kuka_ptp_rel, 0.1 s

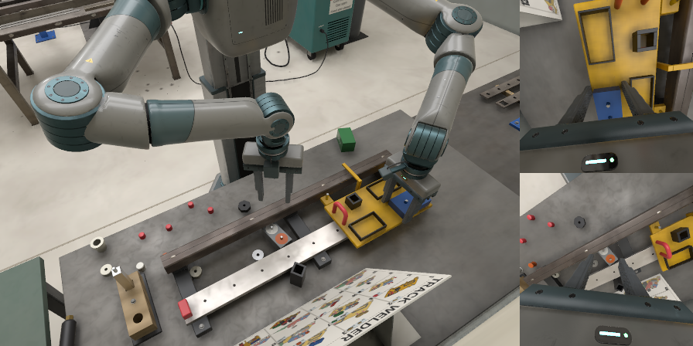R joints 88 43 -105 120 -100 76 -63, 504 -196 178, 0 0 -100, 62 78 0, 57. L joints 75 21 -98 79 77 -76 149, 658 106 74, 0 3 -100, -100 3 0, 69. Torso joints 830. Base. Camera 926 -448 835, -58 30 -76, 51 86 -5

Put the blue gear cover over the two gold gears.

L: GRIP(73.5)
